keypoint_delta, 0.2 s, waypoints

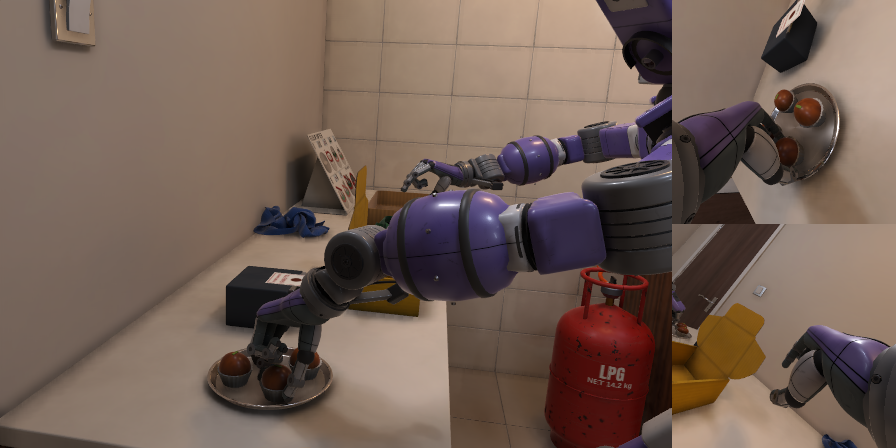R 190 222 1293, -69 67 -27, -63 -74 -24, 25, tips 15 19 124, 15 74 126, 6 43 74, -10 40 66. L -63 371 675, -23 95 -20, 64 -1 -77, 28, tips 15 -17 124, 15 -76 125, 6 -43 74, -10 -40 65. Base. Camera 399, 1 22 97, 100 -5 0

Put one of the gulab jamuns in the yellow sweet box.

R500500500497497499502504501t500500500i499500500m500500500r500500500 L500499500491500511509500488t501496499i501505499m500500498r500500498 B500500500
